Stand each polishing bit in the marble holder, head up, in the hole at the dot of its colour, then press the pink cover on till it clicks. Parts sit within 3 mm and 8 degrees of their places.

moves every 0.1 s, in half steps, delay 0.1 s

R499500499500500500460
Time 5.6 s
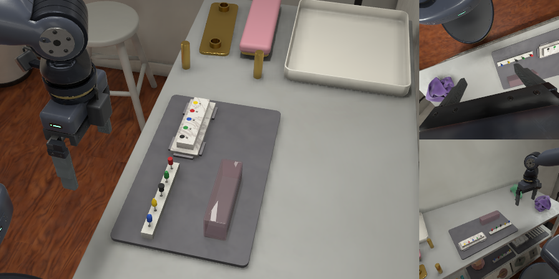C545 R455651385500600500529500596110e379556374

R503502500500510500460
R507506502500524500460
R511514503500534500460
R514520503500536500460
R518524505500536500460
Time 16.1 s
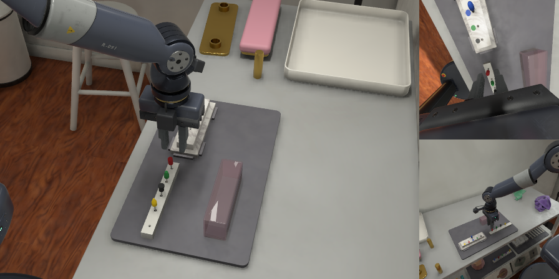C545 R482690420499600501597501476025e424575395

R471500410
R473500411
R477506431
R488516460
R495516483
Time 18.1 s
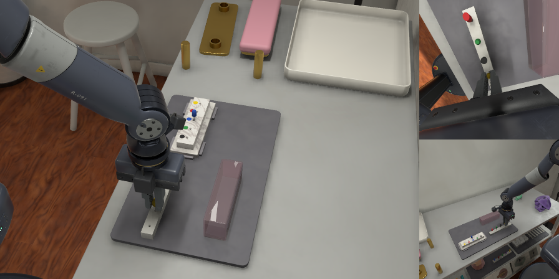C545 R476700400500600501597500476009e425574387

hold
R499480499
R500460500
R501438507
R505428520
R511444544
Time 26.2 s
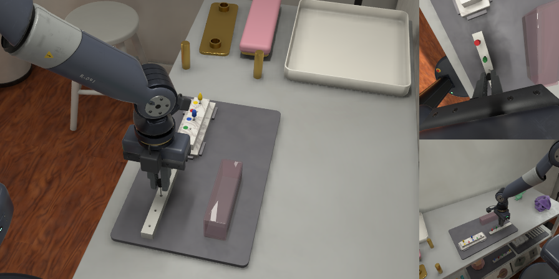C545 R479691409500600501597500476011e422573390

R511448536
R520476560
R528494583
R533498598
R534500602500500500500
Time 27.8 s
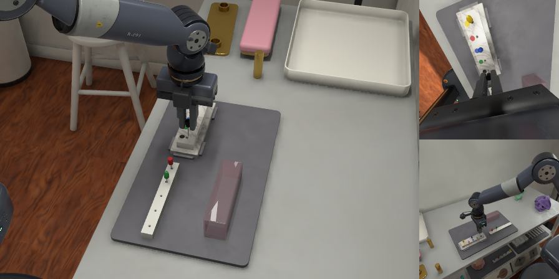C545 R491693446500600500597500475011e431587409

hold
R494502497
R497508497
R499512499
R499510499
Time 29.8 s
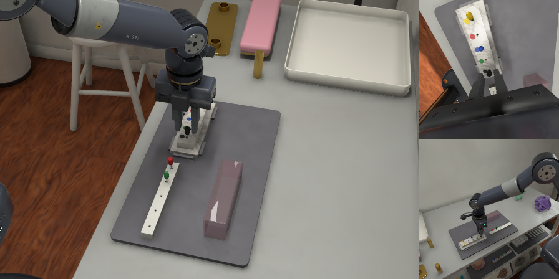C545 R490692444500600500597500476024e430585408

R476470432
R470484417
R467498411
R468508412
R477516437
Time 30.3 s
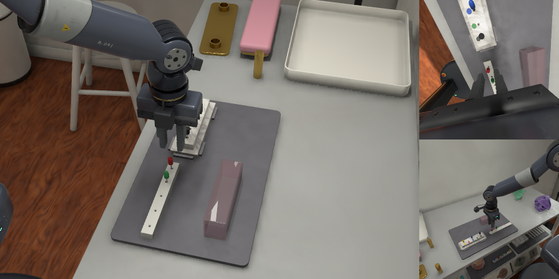C545 R482689422500600501597500476024e423575396

R485522463
R492520483
R497508494
hold
hold
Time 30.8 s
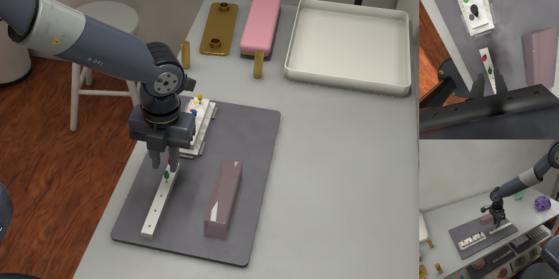C545 R481693417500600500597500476024e424575395

R499516499
R499532499
R499534499
R499524499
hold
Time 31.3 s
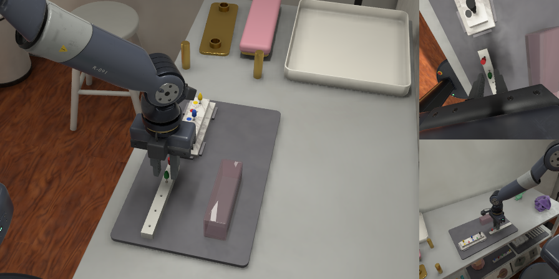C545 R481699417500600500597500476024e427578396

R499502499
R499498499500500500484
hold
hold
hold
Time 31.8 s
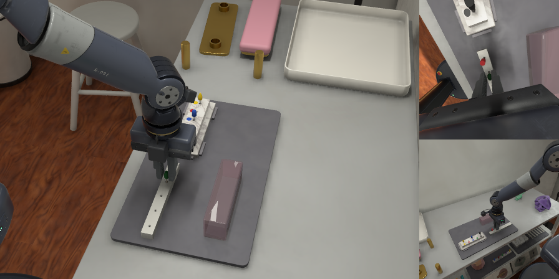C545 R481700417500600500597500476009e428578396

hold
hold
R499482499
R500462500
R501434504
R504418516
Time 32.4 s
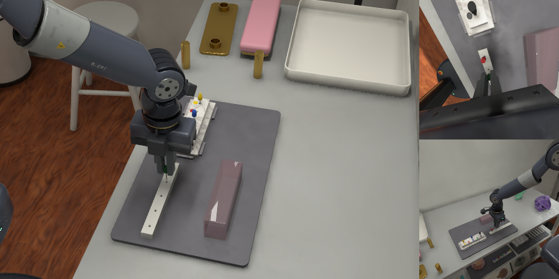C545 R481692418500600500597500476009e424575395

R511420542
R518438564
R526464582
R530488592
R531508596
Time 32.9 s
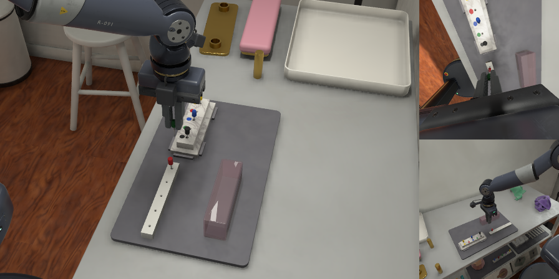C545 R487678436500600500597500476009e423577402

R529520590
R521542567
R512560540
R505554517
R500540506
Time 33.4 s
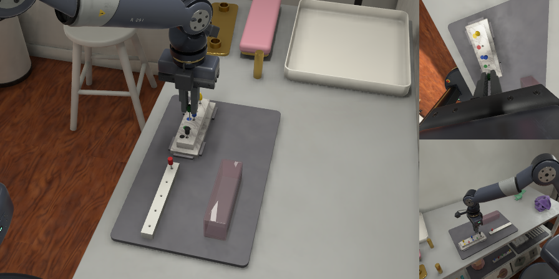C545 R493691452499600500597501475009e431589412

R499520499
hold
hold
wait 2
R499498496
R499500496
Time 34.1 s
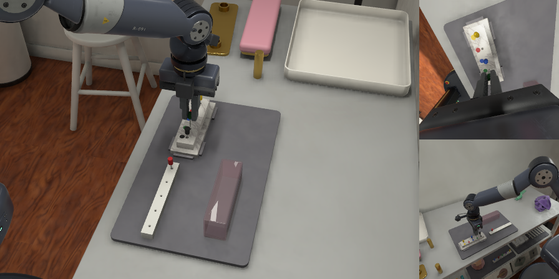C545 R493693452500600500597500476009e432590413

R499506499
R499510499
R499510499
R499510499
R499510499
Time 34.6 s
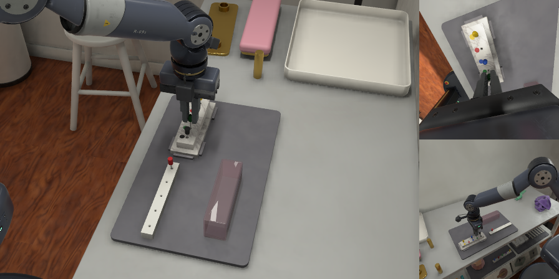C545 R493695452500600500597500475009e432591413

R499510499
R499510499
hold
hold
hold
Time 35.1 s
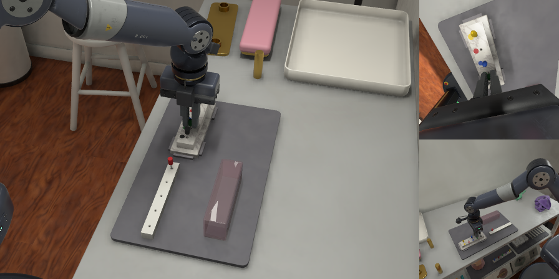C545 R493698452500600500597501476009e433592414

R499498499500500500509
hold
hold
hold
R499492499500500500506
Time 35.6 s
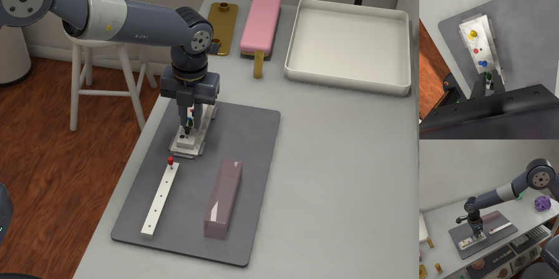C545 R493698452499600500597501475022e433592414

R497474497
R493458490
R487456471
R480464448
R473480427
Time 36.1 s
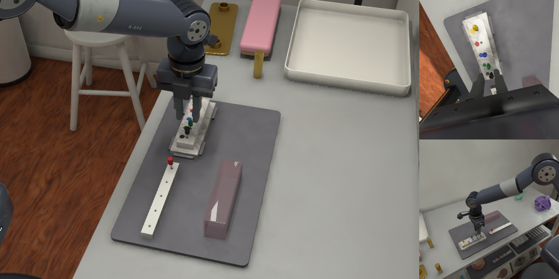C545 R489688444500600500597501475024e429585409

R470492417
R470504417
R473512429
R482522454
R491522478
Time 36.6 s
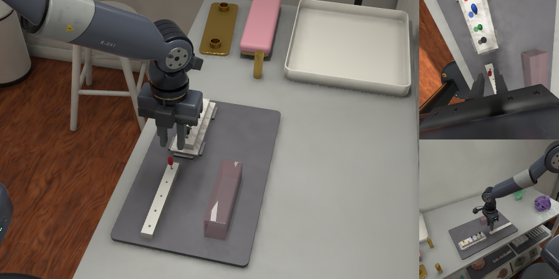C545 R483691427500600500597501475024e425577399

R495512491
hold
R499498499
hold
R499506499
R500522500
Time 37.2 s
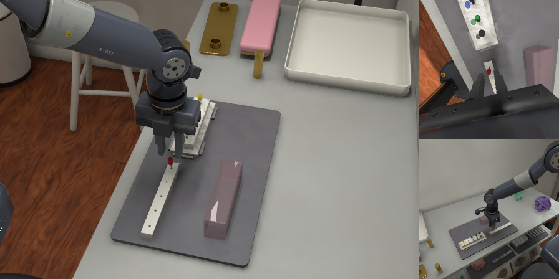C545 R483693426499600500597501476024e426578399

R501532499
R499530499
R499520499
hold
hold
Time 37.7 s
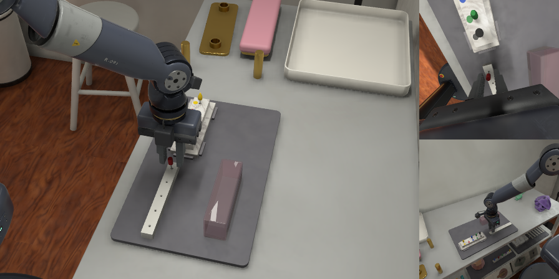C545 R483700426499600500597501476024e429581401

R499498499501500499484
hold
hold
hold
hold
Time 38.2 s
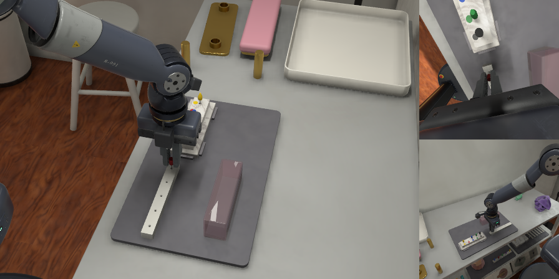C545 R483700426500600501597500476009e429581401

hold
R499480499
R500458500
R501430507
R505412520
R513420550
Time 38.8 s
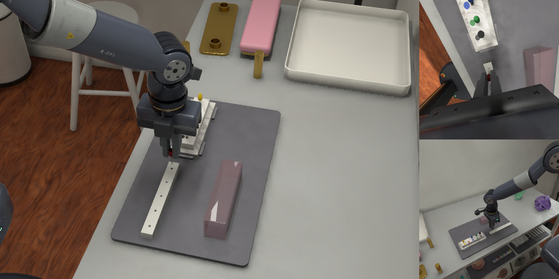C545 R484689427500600501597500475009e423576399

R522442577
R529472593
R531490602
R531506602500500500500
R531516599
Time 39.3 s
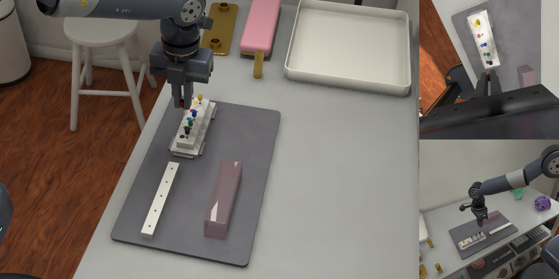C545 R491678451500600500597500475009e428585411

R524540576
R515560552
R508558523
R501544507
R499522499
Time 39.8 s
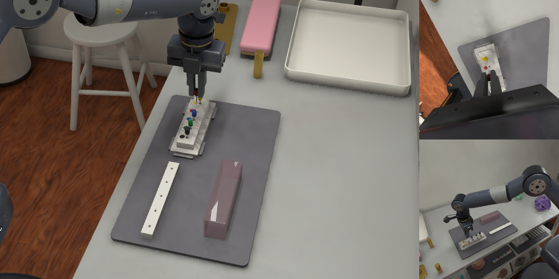C545 R496691466499600500597501475009e434599420

hold
hold
hold
R497498497
R499498496
R499500496
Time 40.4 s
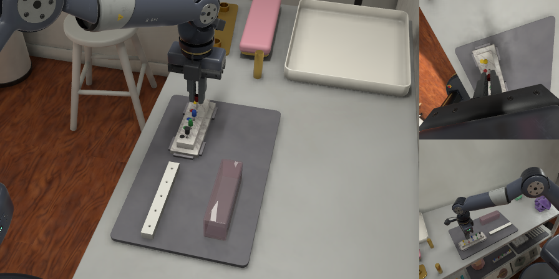C545 R496693466500600500597500476009e434599420

R499506499
R499510499
R499510499
R499508499
R499510499
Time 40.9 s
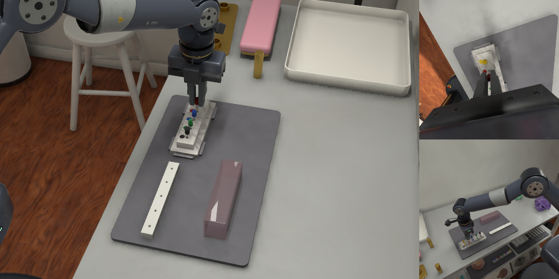C545 R496695466500600500597500475009e435600420

R499510499
R499510499
R499506499
hold
hold
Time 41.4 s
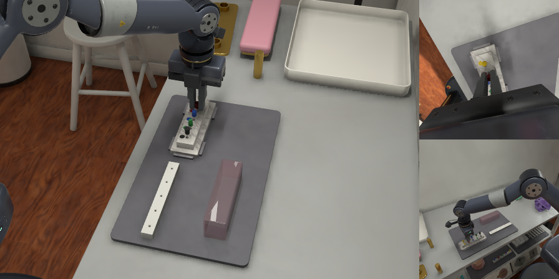C545 R496698466500600500597500476009e435601421

R499498499500500500509
hold
hold
hold
R499492499500500500540
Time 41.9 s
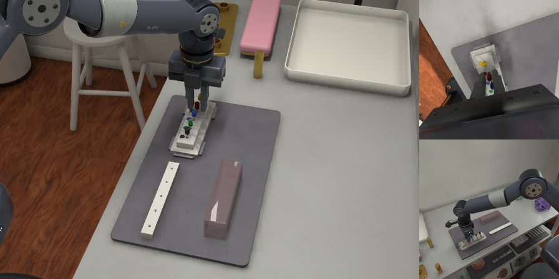C545 R496698465500600500597501475018e435601421

R497474497500500500540
R499458490500500500537
R503458470
R509468448
R516482423
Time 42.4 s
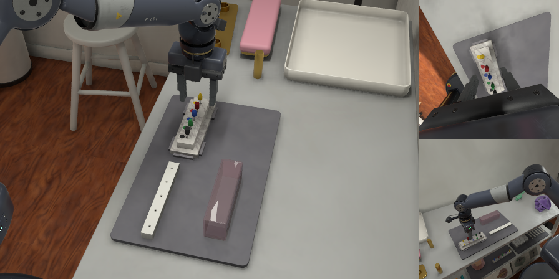C545 R497689459500600500597500475063e434595416

R517494409
R518498402
R517498400
R518500402
R520498400
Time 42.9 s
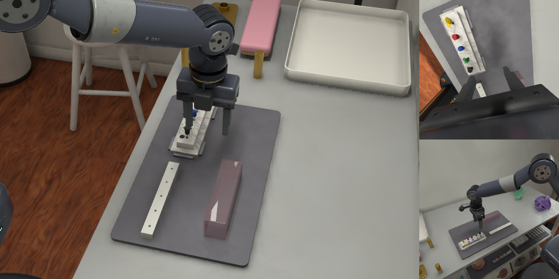C545 R502689434499600500597501475064e435588403

R518498402
R517498403
R517500409
R515504419
R508512444
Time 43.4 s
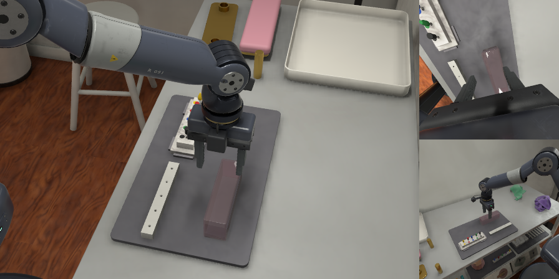C545 R508690407499600500597501476064e438586391

R503516470
R500510489
hold
hold
R500518497501500499489
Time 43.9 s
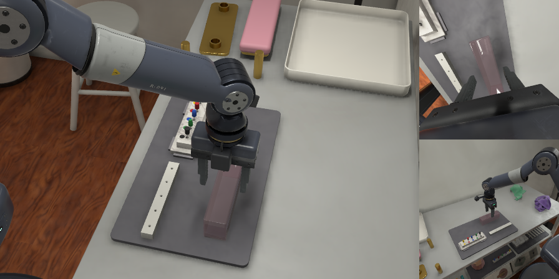C545 R508692405499600500597501476064e439587389

R503538497
R500540497
R499528499
R499514499
hold
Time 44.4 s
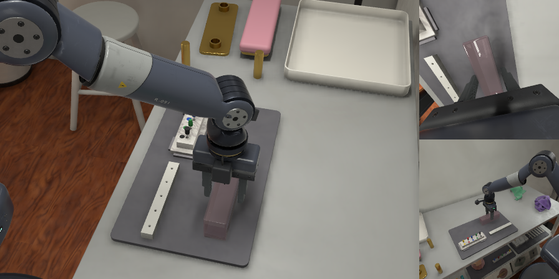C545 R509700405500600501597500476053e442591390

hold
R496498498500500500480
hold
hold
R499498499
hold
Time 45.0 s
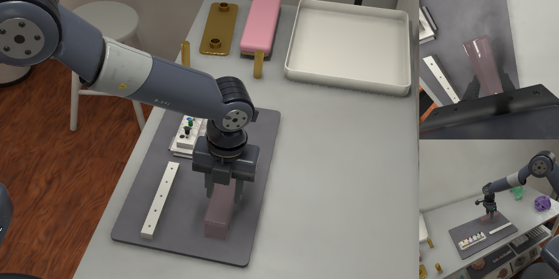C545 R508700405500600500597500476042e442591390

hold
R499474499
R497450500
R495430510
R492426521
R485442549
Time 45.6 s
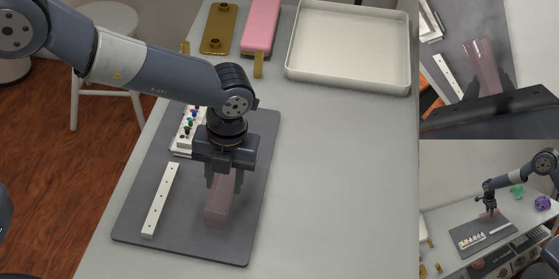C545 R508687407500600501597500476042e437585390

R477470573
R474490587
R473494595
R472498599
R470498598500500500500
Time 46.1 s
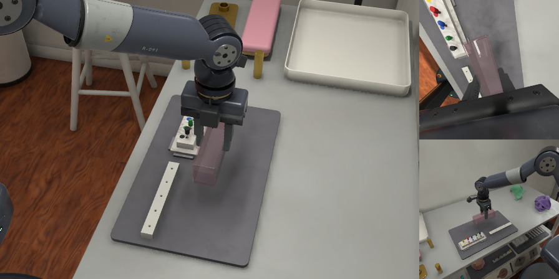C545 R503683428500600500597500476042e433585401

R472498596
R472498594
R475500588
R478502574
R485520549
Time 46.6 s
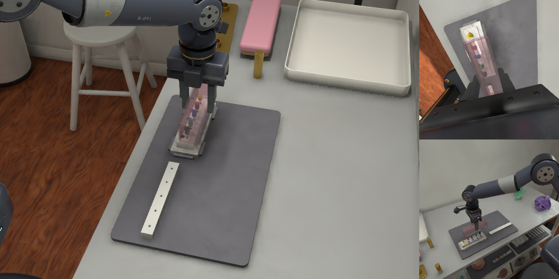C545 R495684455500600500597500476042e431590413

R492536524
R497538506
R497530500
R499516499
hold
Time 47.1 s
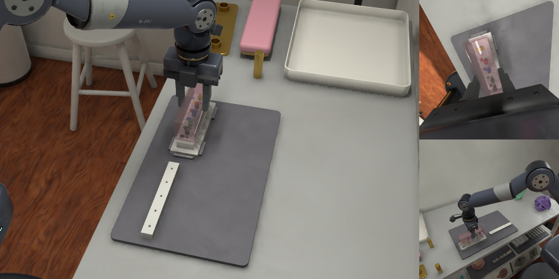C545 R494692459499600500597501475042e433594416

R499498499
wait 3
R497498497
R497502497
R499506499
R499510499
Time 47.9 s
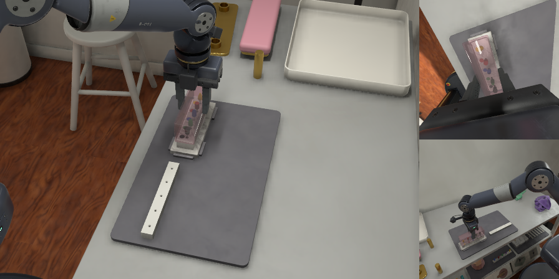C545 R494693459500600500597500476042e433594416

R499510499
R499510499
R499510499
R499510499
R499510499
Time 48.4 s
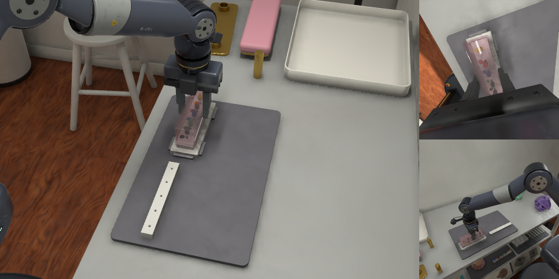C545 R494696459500600500597500476042e434596417

R499510499
R499510499
R499516499
R499518499
hold
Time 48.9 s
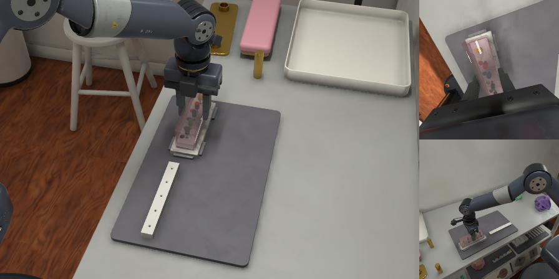C545 R494697459500600500597500476042e434596417

hold
R499504499
R499496499
R499494499
hold
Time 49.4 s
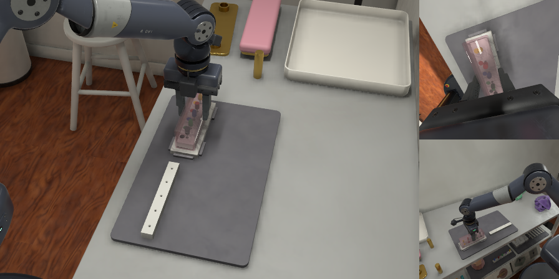C545 R494697459500600501597500476042e434596417

hold
R499494499500500500512
hold
hold
hold
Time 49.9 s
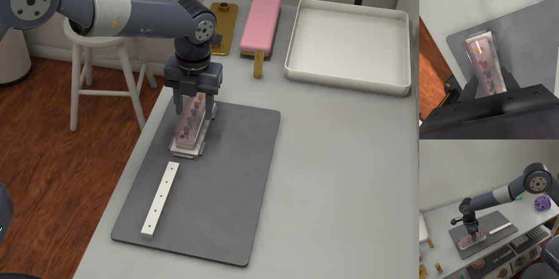C545 R494697459500600501597500476054e434596417

R497486497499500499510
R497462497
R499436499500500500500
R499414499
R499412499
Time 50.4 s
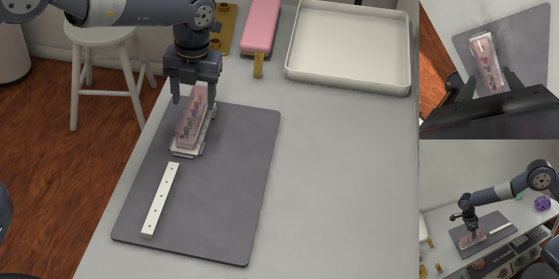C545 R494684459500600500597500476064e431591415

R499428499
R499460499
R499482499
hold
hold
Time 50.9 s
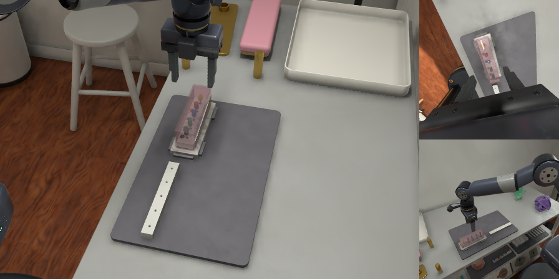C545 R494674459500600500597500475064e428587413

hold
hold
hold
hold
hold
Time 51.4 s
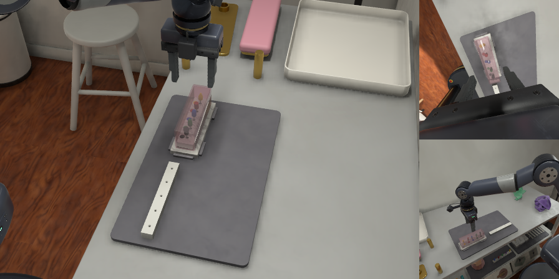C545 R495674459500600500597500475064e429587413

hold
hold
hold
hold
hold
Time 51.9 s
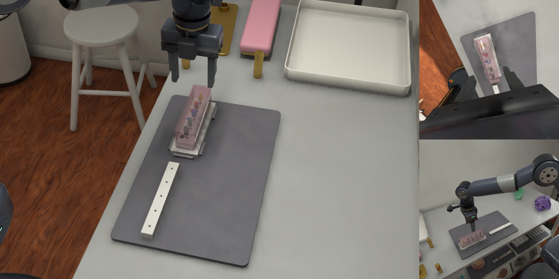C545 R495674459500600500597500475064e429587413

done
